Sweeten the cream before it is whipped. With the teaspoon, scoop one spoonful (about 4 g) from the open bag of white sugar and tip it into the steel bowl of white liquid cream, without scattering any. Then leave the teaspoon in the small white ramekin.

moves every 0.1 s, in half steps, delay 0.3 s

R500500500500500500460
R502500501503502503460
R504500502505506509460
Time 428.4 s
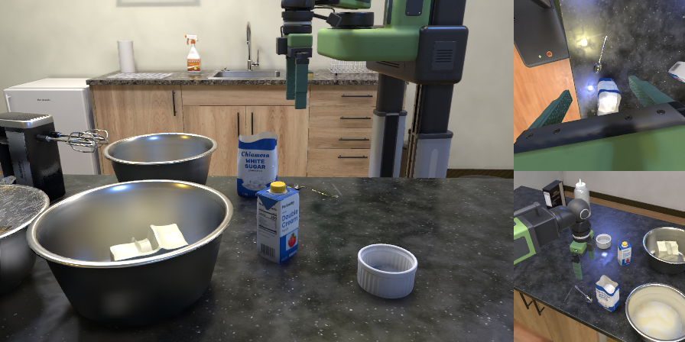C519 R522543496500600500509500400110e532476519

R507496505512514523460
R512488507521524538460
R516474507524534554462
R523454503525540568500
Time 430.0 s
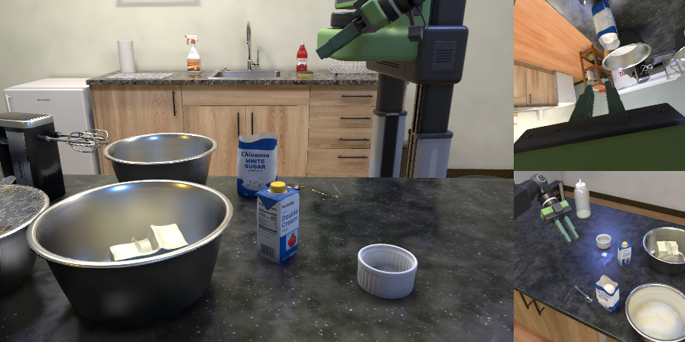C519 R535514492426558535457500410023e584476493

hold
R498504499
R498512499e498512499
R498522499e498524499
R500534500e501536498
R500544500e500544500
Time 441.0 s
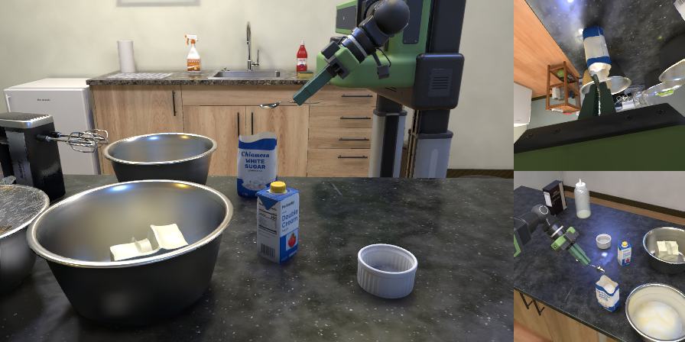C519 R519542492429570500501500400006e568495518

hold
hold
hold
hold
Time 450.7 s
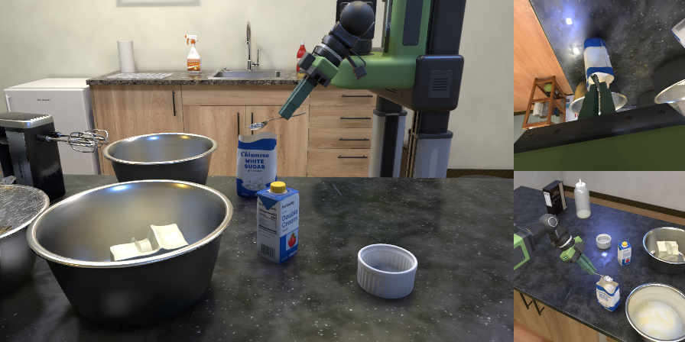C519 R515548493437578493511500401006e562496523

hold
hold
hold
R499494497498500504500
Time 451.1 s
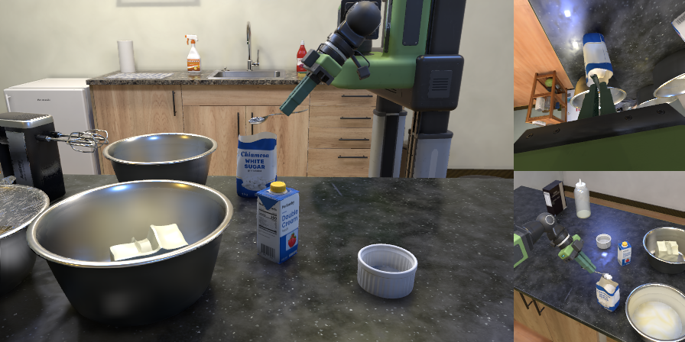C519 R515547493435576493510500401006e563496522

R498488495497500507500
R491476490494500515500
R480462485492502523500
R460446482489502530500
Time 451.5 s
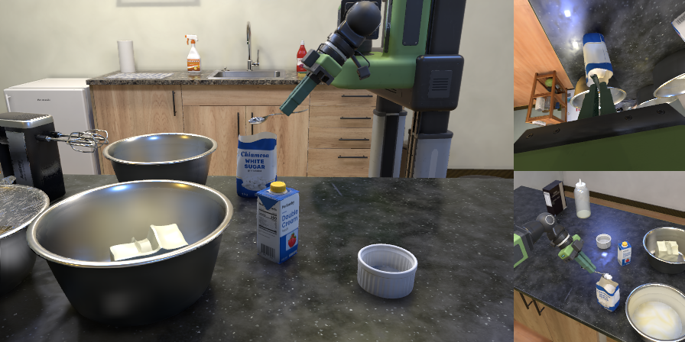C519 R515547493434575493510500401006e563496522

R440436482486502536500
R415446495488500527500
R394464508492500518500
R381482522
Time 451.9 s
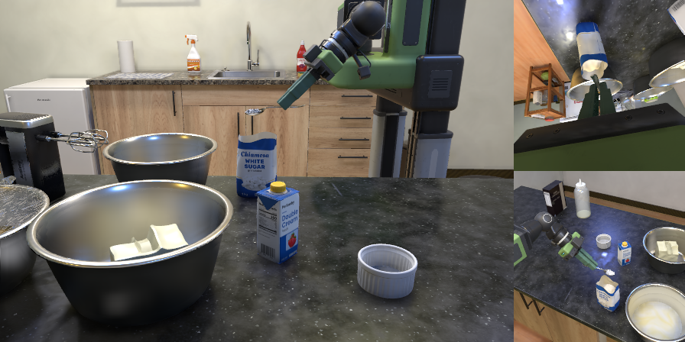C519 R511541491426566490510496401006e564496522

R378492529
R380498534500500500500
R383508536502500496500
R397532531504498482500
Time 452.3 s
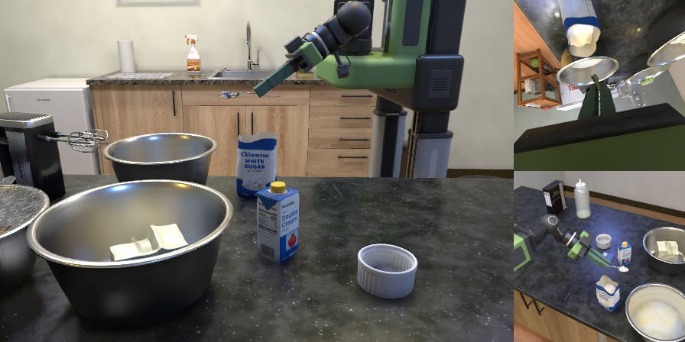C519 R494535492419558488510493401006e552496525

R414556521507498468500
R433572512510498458500
R447576505509498454500
R457574503510498452500
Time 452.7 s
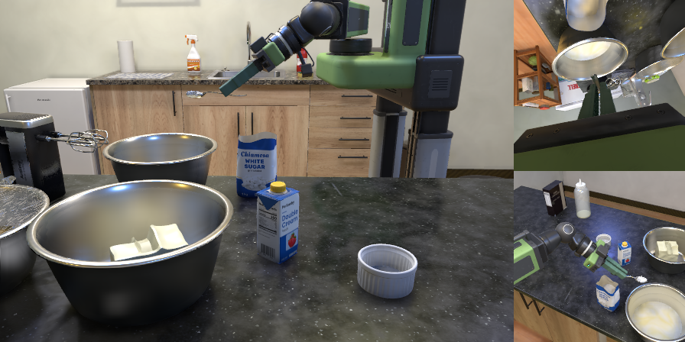C519 R476538497422562488510494401006e535496528

R462568503508498451500
R465562500508498451500
R470556500508498451500
R470548500508500451500
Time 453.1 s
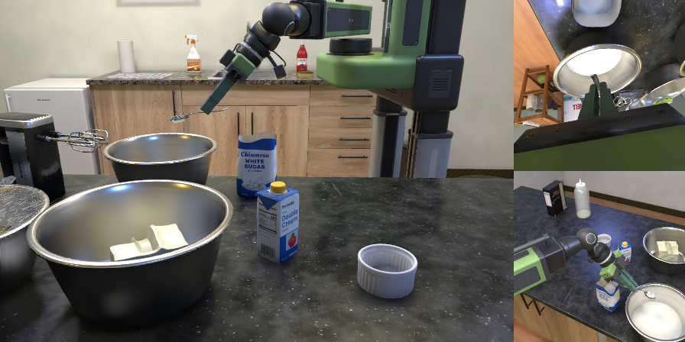C519 R467550498440580492510497401006e517496525

R470540498508500451500
R470532498507500450500
R472524499507500450500
R472516499506500452500
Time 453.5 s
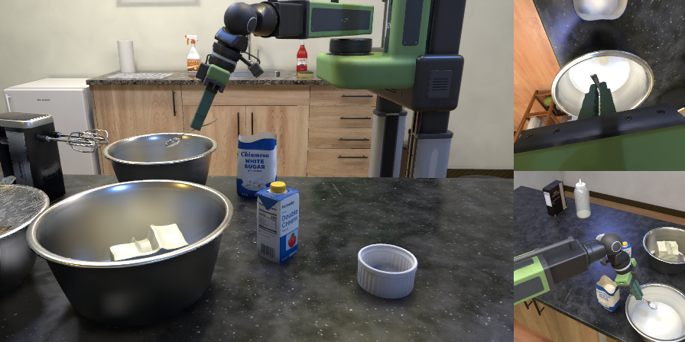C519 R462559498464593496510499400006e498496521

R475510498506500452500
R477502498504500451500
R479494497504500451500
R483488499503500458500
